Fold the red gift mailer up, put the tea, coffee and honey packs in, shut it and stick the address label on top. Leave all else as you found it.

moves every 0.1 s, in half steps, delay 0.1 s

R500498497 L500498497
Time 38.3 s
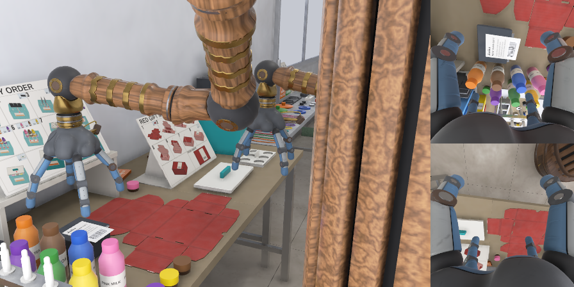C517 R541611560500600500411500454196t500390679i609500679m500609679r391500679e627548500 L412608487500600500589500546195t500610679i610500679m500390679r390500679e510544452

Rt500509504i495500502m500495502r505500502
Rt500544512i477502509m500477509r523501509
Rt500583508i450504512m499450512r550502512
Rt500608487i440505509m499440510r560503509
Rt500592472i445503503m499444503r556503503 L500500497
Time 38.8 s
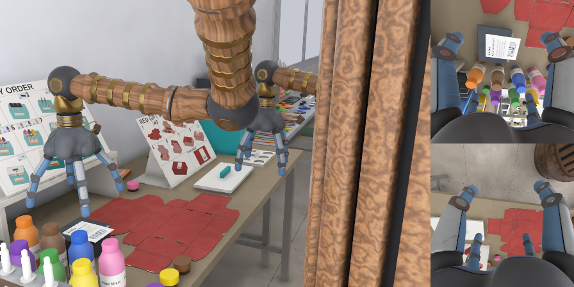C517 R541611560500600500411500454107t500452691i578503689m500578689r422501689e627548500 L412608487500600500589500546195t500610679i610500679m500390679r390500679e510543452

Rt500553475m500467499r534502499
Rt500520487i484501499m500483498r516501499
Rt500511491i491500499m500492499r508500499
Ri495500499
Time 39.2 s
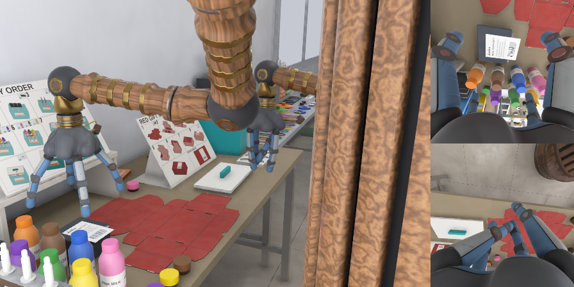C517 R541611560500600500411500454000t500524664i536505690m499536690r464504690e627548500 L412608487500600500589500546195t500610679i610500679m500390679r390500679e510544452

Rt500505496 Lt500491504i495500502m500505502r505500502
Rt500502498 Lt500455512i483498507m500517507r517499507
Lt500417508i445496512m499555512r555498512
Lt500392487i433495509m499567509r567497509
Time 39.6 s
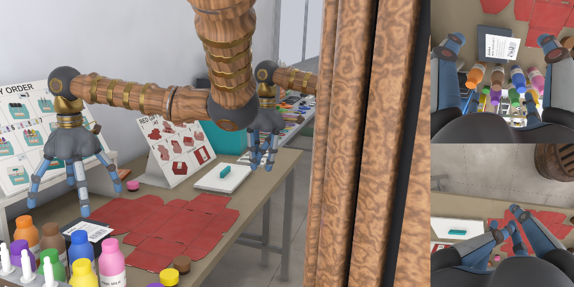C517 R541611560500600500411500454000t500526662i531505689m499537691r468504690e627548500 L412608487500600500589500546163t500583688i600499683m500400683r400500683e510544452

Rt500503497m500496499 Lt500409472i437497502m499563502r563497502
Li465498498m500536498r536498498
Rt500502498 Lt500480487i486499499m500514499r514499499
Rt500501499m500498499 Lt500493495i497500500m500503500r503500500
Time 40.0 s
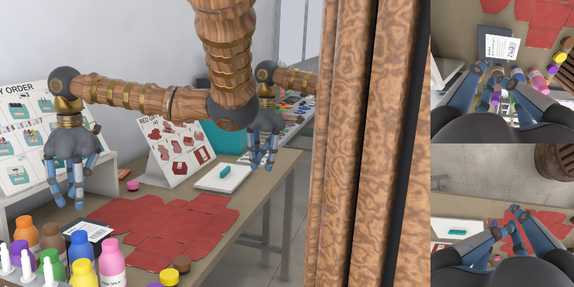C517 R541611560500600500411500454000t500526662i532505689m499536691r468504690e627548500 L412608487500600500589500546000t500478665i533495689m499467689r467496689e510544452

Lt500498498i502502500m500499500r498501500
Rt500501499m500498499 Lt500505502i507505501m501505498r493504501
Lt500505502i507505501m501517495r493503501
Lt500505501i507503500m501517495r493502500
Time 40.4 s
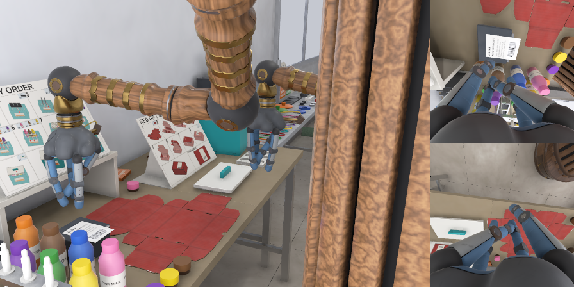C517 R541611560500600500411500454000t500526662i532505689m499535690r468504690e627548500 L412608487500600500589500546000t500478665i536498690m499469689r464499690e510544452

Rt500502499m500498500 Lt500500496i507501500m500516494r493501500
Lt500496493i507500500m500516494r493501500
Lt500493489i507500500m500516494r493500500
Rt500504496 Lt500490486i507500500m500516493r493500500
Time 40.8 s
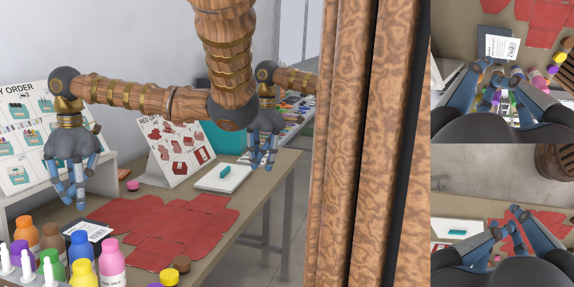C517 R541611560500600500411500454000t500526662i532505689m499535690r468504690e627548500 L412608487500600500589500546000t500483664i544500690m500477687r456500690e510544452

Rt500504497 Lt500489484i507500499r493500499
Lt500488482i507500499m500516493r493500499
Lt500488481i507500499r493500499
Rt500503497 Lt500488480i507500499r493500499
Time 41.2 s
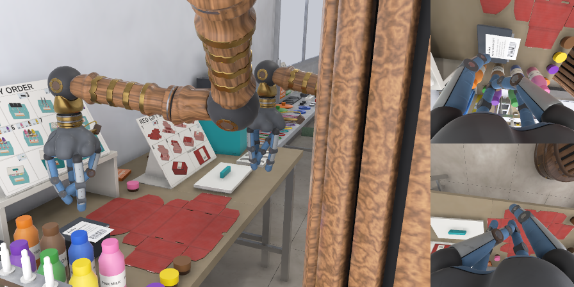C517 R541611560500600500411500454000t500527661i532505689m499536690r468504690e627548500 L412608487500600500589500546000t500480657i552500689m500478686r449500689e510544452

Lt500489480i507500499r493500499
Lt500490484i507500499r493500499
Lt500490485i506500498r494500498
Rt500502498 Lt500491485i503500498m500516493r497500498
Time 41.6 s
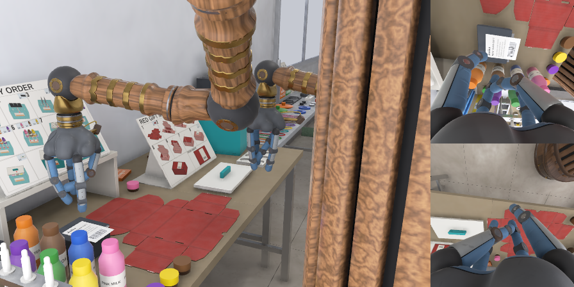C517 R541611560500600500411500454000t500527661i532505689m499536690r468504690e627548500 L412608487500600500589500546000t500477650i560500688m500477686r441500688e510544452

L499498494t500491485i500500498r500500498
Lt500491484i496500498r504500498
Rt500501499 Lt500491483i495500498r505500498
Lt500491482i494500498m500516493r506500498
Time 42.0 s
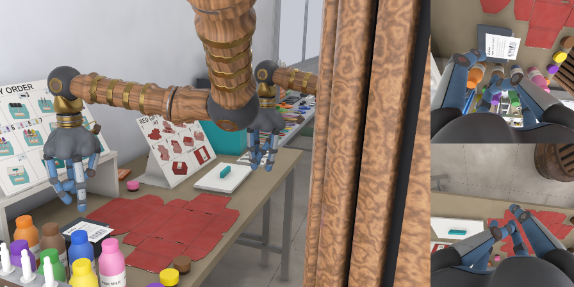C517 R541611560500600500411500454000t500526662i532505689m499535690r468504690e627548500 L412608487500600500589500546000t500475647i559500685m500477685r442500685e511544451

Lt500491481i494500498r506500498
Rt500501499 Lt500491480i494500498r505500498
Lt500492479i495500498m500516493r505500498 B499496503
Lt500492480i495500498r505500498 B498490507
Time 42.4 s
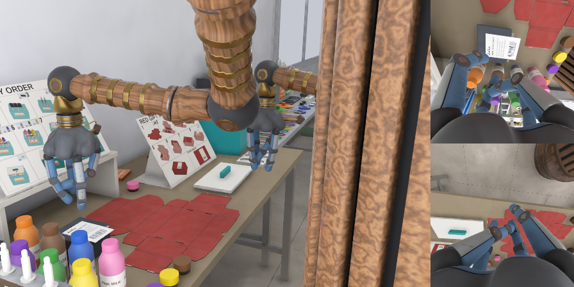C517 R541611560500600500411500454000t500526662i532505689m499535690r468504690e627548501 L412608487500600500589500546000t500473641i552500683m500478684r448500683e511544451

Rt500504496 Li496500498r505500497 B496483512
Lt500493486i496500497m500515493r504500497 B495477517
Rt500504496 Li497500498m500515493r503500498 B494470522
Rt500504496 Lt500494487m500515493 B493464526
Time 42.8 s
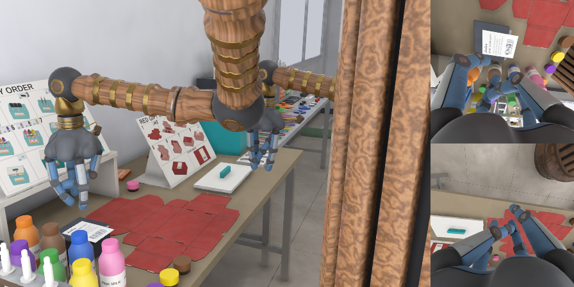C517 R541611561500600500414500450000t500527661i532505689m499535690r468504690e630548507 L416608482500600500587500550000t500472635i546500680m500480683r454500679e517544452

Lm500515493 B491459529
Rt500504496 Lm500515493 B490455533
Lm500515492 B490450536
L500498497m500515492 B490446539
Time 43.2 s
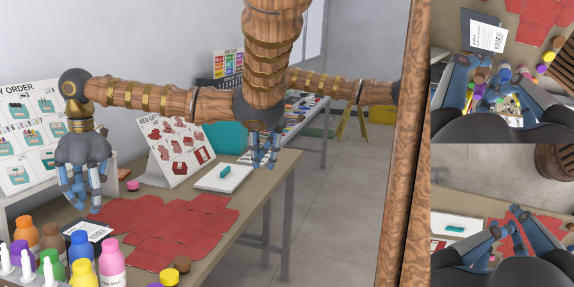C517 R543611565500600500419500442000t500527661i532505689m499535690r468504690e637548519 L425608474500600500582500558000t500470631i546500679m500482682r455500679e529544453

Rt500504496m500498499 Lt500495492m500515492 B489443541
Lm500515492 B489441544
Lt500496492m500515492 B489439545
Rm500499500 B489438545
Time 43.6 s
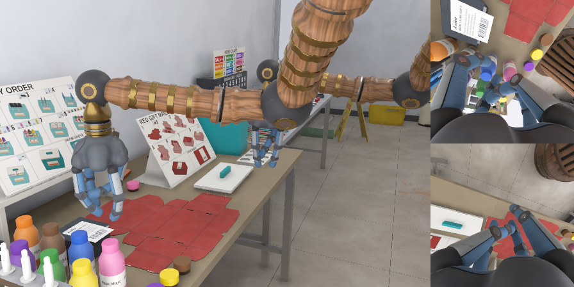C517 R544611569500600500427500432000t500528660i532505689m499535690r468504690e643548536 L439608464500600500573500568000t500469629i546500679m500484679r455500679e545544457

Rm500501500 Lm500514492 B488437545
Rm500499500 Lm500514492 B488437546
Rm500499500 Lm500514492 B488438545
Rm500494499 Lt500497495m500514491 B489441543
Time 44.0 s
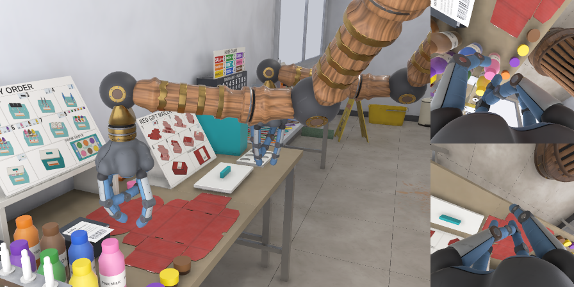C517 R545611575500600500437500422000t500529659i532505689m499537690r468504690e647548556 L455608456500600500563500577000t500469627i546500679m500487677r455500679e561544463

Rt500500499m500499500 Lm500514491 B489443541
Rt500499500m500499500 Lm500514491 B489446540
Rt500502498m500498500 Lm500514491 B490450537
Rt500501500 Lm500513491 B491454534
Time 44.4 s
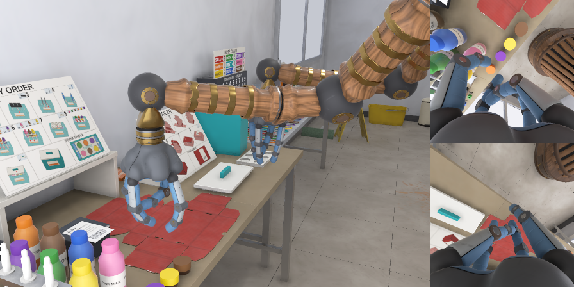C517 R544611579500600500447500415000t500528659i532505689m499537690r468504690e648548572 L470608450500600500553500585000t500469626i546500679m500490674r455500679e574544470

Rm500497499 Lm500513491 B492459530
Rt500501499m500495499 Lm500513491 B493465526
Rt500501500 Lm500513491 B494471521
Rt500503497m500498500 Lm500513491 B495476517
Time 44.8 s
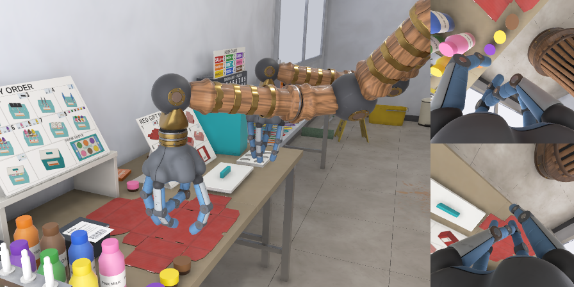C517 R544611582500600500455500411000t500528660i532505689m499536690r468504690e648548584 L481608448500600500546500589000t500468625i546500679m500493671r455500679e582544476

Rt500500499m500497499 Lt500497497m500513490 B496482513
Rt500501499m500496499 B497489508
Lm500512490
Rt500498502m500498500 Lm500512490
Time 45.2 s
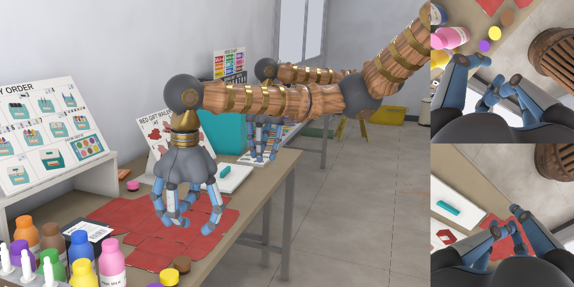C517 R544611584500600500458500409000t500528660i532505689m499536690r468504690e648548588 L486608447500600500543500590000t500468624i546500679m500495667r455500679e585544478

Rt500500499 Lm500512490
Rm500497499 Lm500512490
Rt500499501m500496499 Lm500512490
Rt500499501 Lm500512490
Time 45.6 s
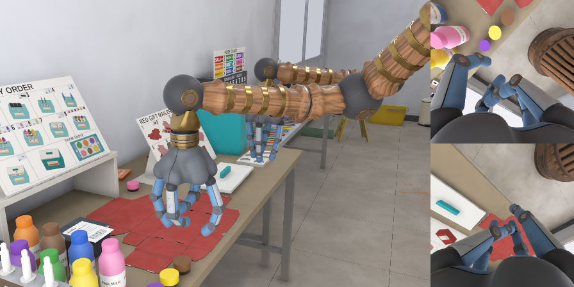C517 R543611583500600500458500409000t500527660i532505689m499536690r468504690e648548587 L485608447500600500543500590000t500468623i546500679m500497663r455500679e585544478

Rm500498500 Lm500511490
Rt500499501 Lm500511490
Rm500497499 Lm500511490
Rt500501500m500496499 Lm500511490
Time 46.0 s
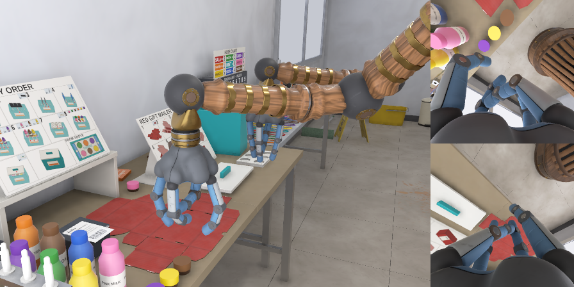C517 R544611584500600500458500409000t500526661i532505689m499536691r468504690e648548588 L486608447500600500543500590000t500468622i546500679m500499660r455500679e585544478

Lm500511489
Lt500498499
Rt500503497 Lm500510489
R501496498m500497499e493504504 L501498498m500510489e494506502
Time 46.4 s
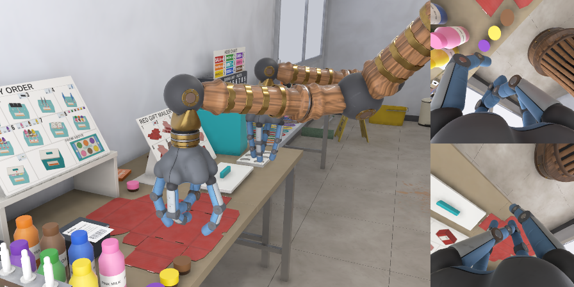C517 R544611584500600500458500409000t500527661i532505689m499536690r468504690e648548588 L486608447500600500543500590000t500468622i546500679m500501656r455500679e585544478

Rt500502498e493510504 Lm500510489e493510504
Rm500498499e493512504 L501498498m500510489e493510504
Rt500501499e491512507 Lm500509489e491510505
Re491514507 Lt500498499m500509489e491514505
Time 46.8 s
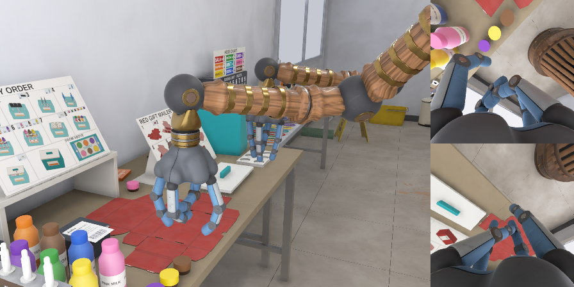C517 R544611584500600500457500409000t500528660i532505689m499536690r468504690e648551589 L485608447500600500543500590000t500468621i546500679m500503651r455500679e585546479

Rm500497500e491516507 Lm500509489e491518505
Re490518509 Lm500509489e489518505
Re490520509 Lm500509489e489520507
Rm500498500e488522509 Lt500499502m500508489e488522508
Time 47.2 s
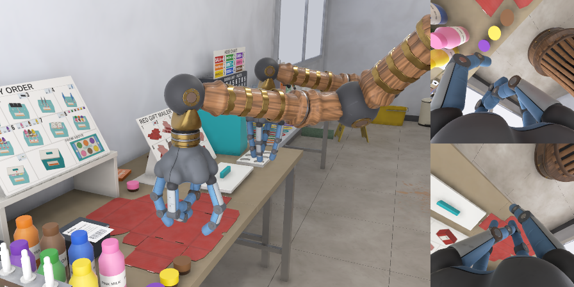C517 R544611583500600500458500409000t500528660i532505689m499536690r468504690e647555590 L486608447500600500543500590000t500467619i546500679m500504647r455500679e584551481

Rt500501499m500497499e489522511 Lt500499503m500508489e488522508
R501496498m500496499e489524511 L501498498m500508489e488524508
Re486526510 Lm500508489e486524508
Rm500498500e486526510 L501498498m500508489e486526508
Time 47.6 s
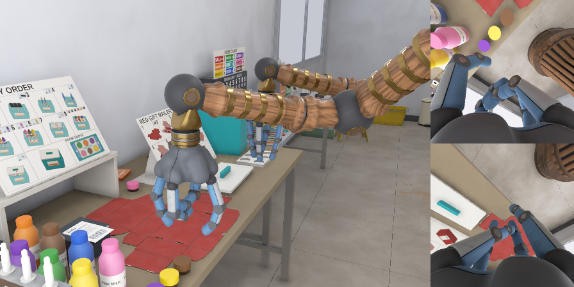C517 R544611584500600500457500410000t500528660i532505689m499536690r468504690e646561592 L486608447500600500543500590000t500466618i546500679m500504644r455500679e582556483

Re486524510 Lt500500503e485526506
Rt500500499e486524510 Lt500500502m500508489e485524506
Rm500496499e486524510 Lt500500503e485524506
Re486524510 Lm500508489e485524506
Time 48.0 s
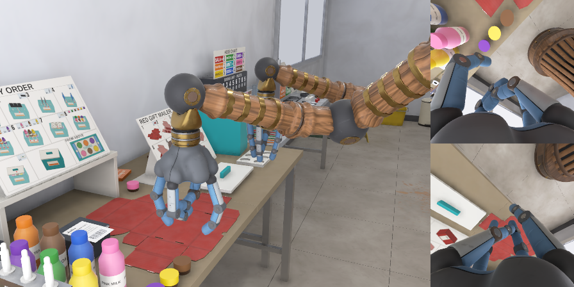C517 R544611584500600500457500409000t500527661i532505689m499537691r468504690e644567595 L486608447500600500543500590000t500466617i546500679m500504643r455500679e580562484

Rt500506494e486524510 Lt500500504m500508489e485522506
Rt500503497e486522510 Lt500500505e485522506
Rt500503498e486522510 Lm500507490e485522506
Rm500498499e484522509 Le485522506
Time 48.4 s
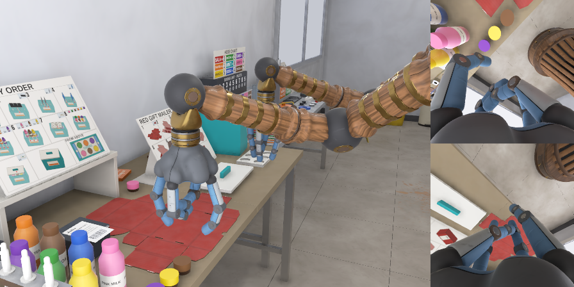C517 R544611584500600500457500410000t500528659i532505689m499536690r468504690e642573597 L486608447500600500543500590000t500465616i546500679m500505640r455500679e578568486

Re484522509 Le483522507
Rt500499501m500499500e484522511 Lt500501504e483522507
Rt500500499m500501500e485518514 Lt500501503e483522507
R501498498t500500499e487510520 Le483522505
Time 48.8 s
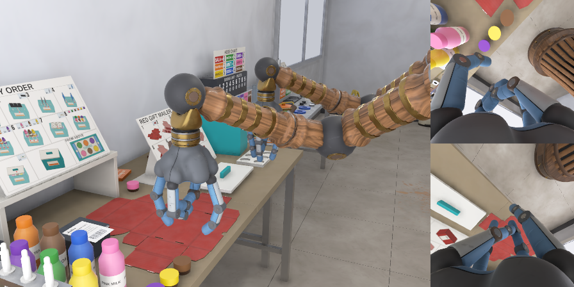C517 R544611584500600500458500409000t500528660i532505689m499537690r468504690e640578599 L486608447500600500543500590000t500465616i546500679m500505640r455500679e575573487

Rt500500499m500498500e489506522 Lt500500504e485522504
Rt500502499e489504522 Lt500500505m500507491e485518506
Re489506520 Lt500500506e484512511
Rt500502499m500497500e490504515 Le487506512
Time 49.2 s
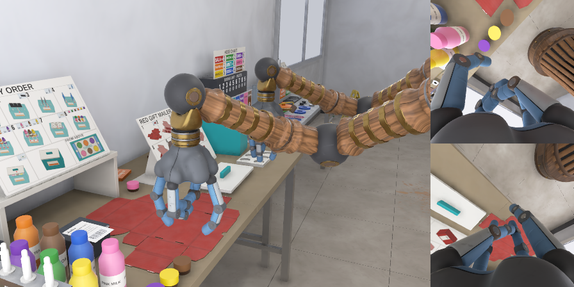C517 R544611584500600500458500409000t500528660i532505689m499537691r468504690e638579604 L486608447500600500543500590000t500465616i546500679m500506639r455500679e572577489

Rm500495499e491502513 Le490504509
R501500498m500494499e492500510 Le492502508
Rm500495499e494502508 L501502498t500501504e493502506
Rm500495499e493502506 Le493500506
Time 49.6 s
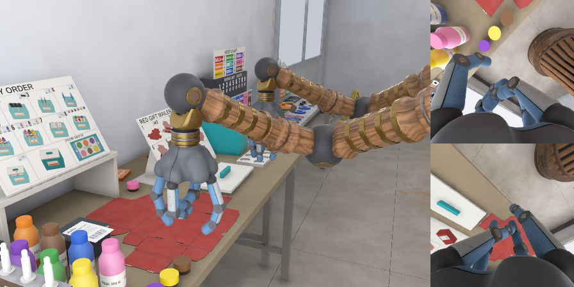C517 R544611584500600500457500409000t500528660i532505689m499537691r468504690e638580606 L486608447500600500543500590000t500465616i546500679m500506640r455500679e571578491

Rm500495499
Rt500501499m500496499e495500504 L501502496e494502502
Lt500500505
Lt500500506
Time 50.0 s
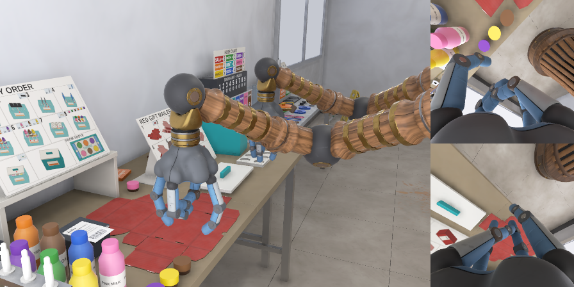C517 R544611584500600500458500409000t500528660i532505689m499537691r468504690e637580607 L486608447500600500543500590000t500466616i546500679m500506639r455500679e570578492

Rt500500499
hold
hold
Rm500497499 Lt500501504
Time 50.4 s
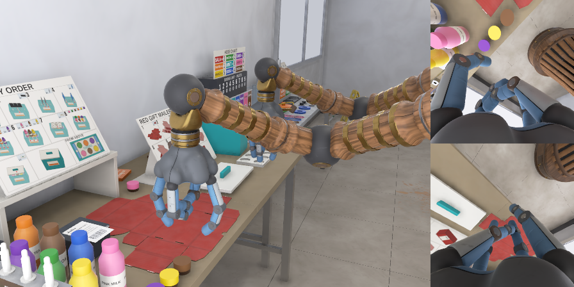C517 R544611584500600500458500409000t500527660i532505689m499536690r468504690e637580607 L486608447500600500543500590000t500465616i546500679m500506640r455500679e570578492

hold
L499498498500502500500
Rm500499500 L498498499501504502500
L497496497501506504500t500500505m500507490
Rt500501499 L496496495499510504500t500500506
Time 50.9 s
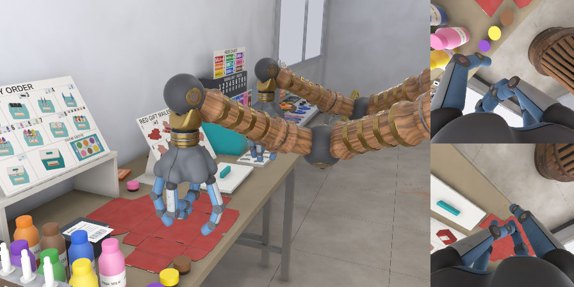C517 R544611584500600500458500409000t500527660i532505689m499536690r468504690e637580607 L485608447499600500544501590000t500466616i546500679m500506639r455500679e570578492

L495494495499512504500
Rm500497499 L493494496499512504500
L491494496499514504500e495512491
L491492496498518507500t500501504m500507490e497516488
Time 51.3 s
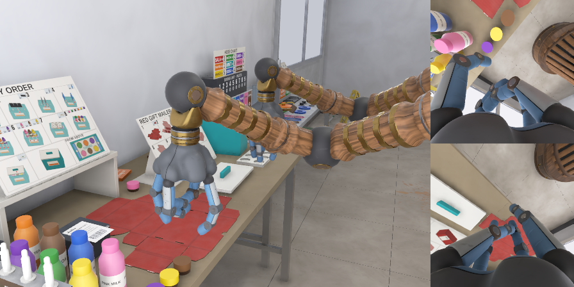C517 R544611584500600500458500409000t500527660i532505689m499536690r468504690e637580607 L483607447496600499552503585000t500465616i546500679m500506640r455500679e570580491

Rt500502499m500498500 L491492496498520507500m500507490e497514490
Rm500498500 L491490498498522509500e497512490
L489490497498524509500t500501505e497514490
L487488497496526509500t500500506m500507490e497514488
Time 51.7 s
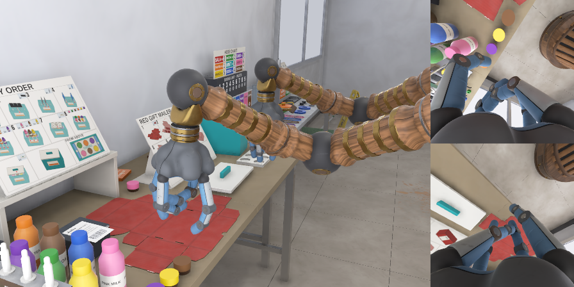C517 R544611584500600500458500409000t500528660i532505689m499536690r468504690e637580607 L481605447490600498565508576000t500465615i546500679m500506640r455500679e570583489

L487488497496528509500e496516487
L487486499496530509500e496516487
Rt500501499 L488486501494534510500e498518486
L487486504492536510500e500520485
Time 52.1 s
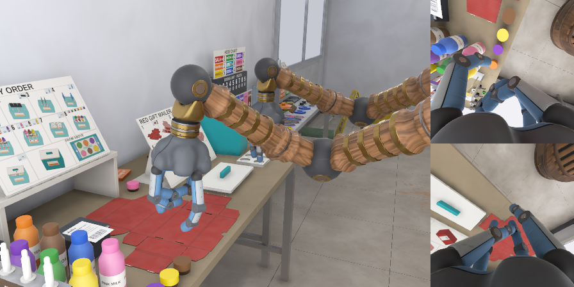C517 R544611584500600500458500409000t500528660i532505689m499537690r468504690e637580607 L477602447483599498579515559000t500465616i546500679m500506639r455500679e570587486

L487486504492536510500t500501504e500520485
L487484506491538513500m500507490e500522484
L487484506491542513500e499522482
Rt500500499m500497499 L488484508489544511500t500501505e499522482
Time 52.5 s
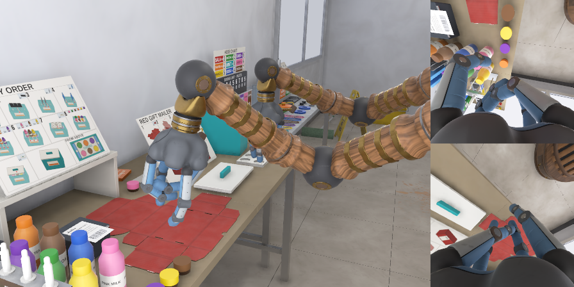C517 R544611584500600500458500409000t500528660i532505689m499536690r468504690e637580607 L474599449474597497591525533000t500465615i546500679m500506640r455500679e570592482

L489484511487546512500t500500506m500507490e501522481
Rt500498501 L490486515487548512500e502526479
Rt500497503 L492484517487548512500
Rt500503498 L495486518485550512500
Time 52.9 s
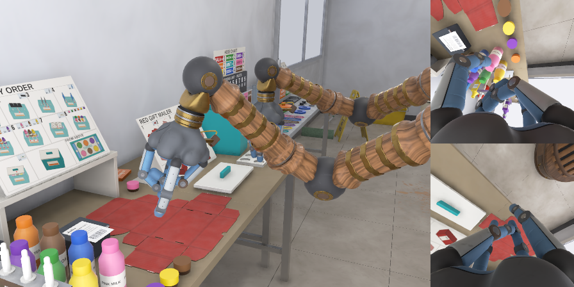C517 R544611584500600500458500409000t500527660i532505689m499535690r468504690e637580607 L471595452465594498594535496000t500465615i546500679m500507639r455500679e571597478

Rm500498500 L495486520483552513500
Rt500504497 L496488524480554512500t500501505
L499488527478556512500t500501504
Rt500501499 L502490531478556512500
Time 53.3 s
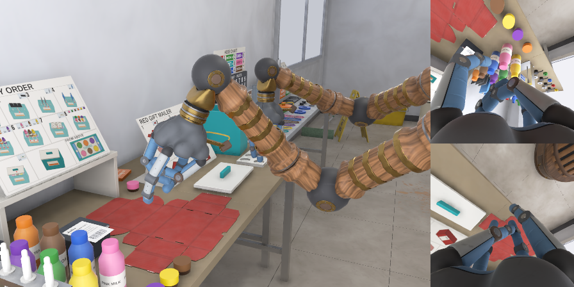C517 R544611584500600500458500409000t500528660i532505689m499536690r468504690e637580607 L469592458457590501580539455000t500465616i546500679m500506640r455500679e572603473

Rt500502499 L505492532478558512500t500501505
L508494535477560513500t500500506
Rm500496499 L512498536475562513500
Rt500502498 L516500541475562513500
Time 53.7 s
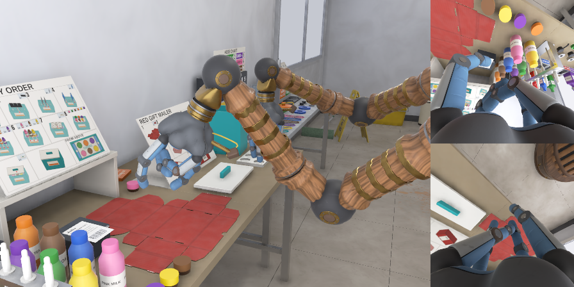C517 R544611584500600500458500409000t500528661i532505689m499536690r468504690e637580607 L470591466450586505548533418000t500465615i546500679m500507639r455500679e574609468

Rm500497499 L519500545474564511500e507530467
L521502548472566512500e505528465
Rm500498500 L525506553473568514500t500501505e507528465
L530506564473572516500t500501504e509528464
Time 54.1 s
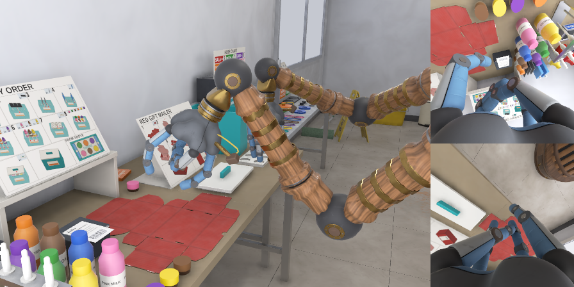C517 R544611584500600500458500409000t500528660i532505689m499536690r468504690e637580607 L474591477446583513500515401000t500465616i546500679m500506640r455500679e576615460

Rm500498500 L535506575475576515500e502524462
Rm500496499 L535504582483570513500t500501505e491516461
L528500579491554507500t500500506e478508465
L517494570502536501500m500507490e465496472
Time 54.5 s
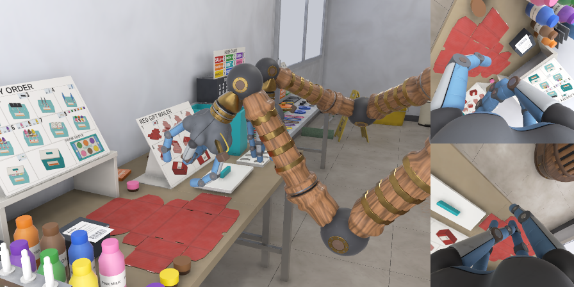C517 R544611584500600500458500409000t500528660i532505689m499537690r468504690e637580607 L481593495448581526449495414000t500465615i546500679m500507639r455500679e575619452

Rm500498499 L508490558511520495500e458490476
Rt500501498 L501488548514510490500e454484475
Rm500499500 L496486536515502486500e450480476
Rt500500499m500499500 L493490529514496484500t500501505e449480474
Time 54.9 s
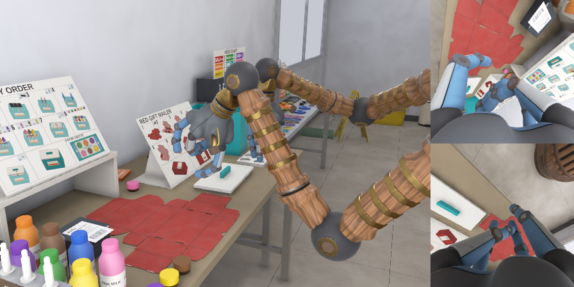C517 R544611584500600500458500409000t500528660i532505689m499536690r468504690e637580607 L483591508456581537438502422000t500465616i546500679m500506640r455500679e566616447

L494494522512494482500t500501504e450480470
Rt500501499 L494498516510494483500e452478468
Rt500502499m500498500 L494502510509492481500t500501505e453480465
Rm500498500 L495508504507492479500t500500506e453480463
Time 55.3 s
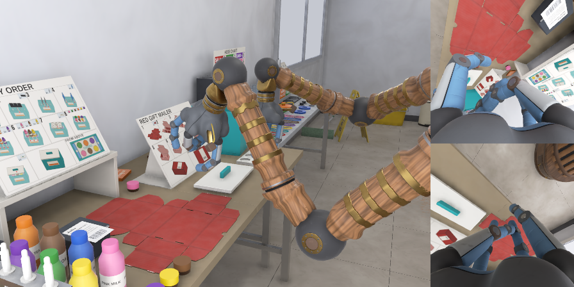C517 R544611584500600500458500409000t500527660i532505689m499536690r468504690e637580607 L482591514464584541442515420000t500465615i546500679m500507639r455500679e556612441

L493512498504490478500t500500507e453478459
Rt500501499m500496499 L493514491502488479500e457476458
Rm500495499 L496518487500488477500e459478455
L498520484498490478500e459476455
